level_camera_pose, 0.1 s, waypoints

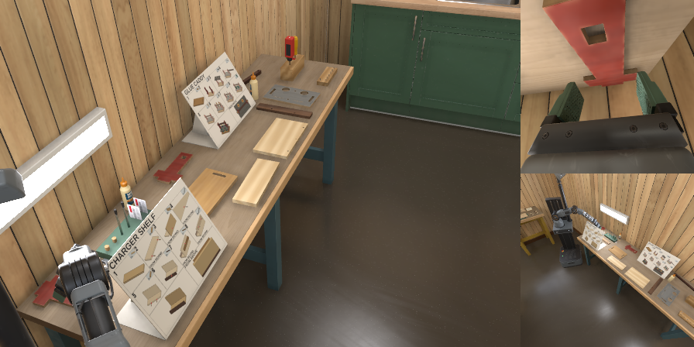R -667 1243 1060, -50 85 18, -34 0 -94, 80. Base. Camera 1305, -3 61 79, 100 5 0
R333811515450585518466500406080 B500500500

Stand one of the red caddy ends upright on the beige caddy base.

R331814516450585518465500406079 B501500501
